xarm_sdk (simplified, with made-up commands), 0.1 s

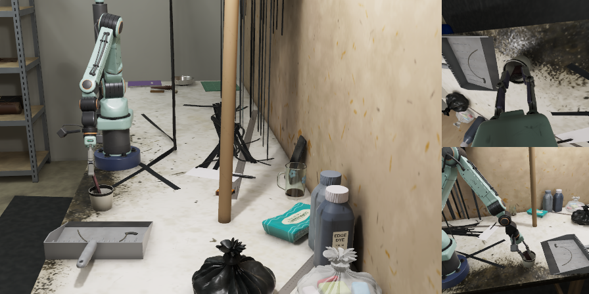R -37 -380 113, 0 -34 -94, -17 93 -34, 24. Camera 228 -1937 686, 8 95 -31, 100 -8 0
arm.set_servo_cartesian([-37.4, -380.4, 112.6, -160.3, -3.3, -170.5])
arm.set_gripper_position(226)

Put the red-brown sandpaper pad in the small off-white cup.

arm.set_servo_cartesian([-37.4, -380.4, 112.8, -160.3, -3.3, -170.5])
arm.set_gripper_position(505)
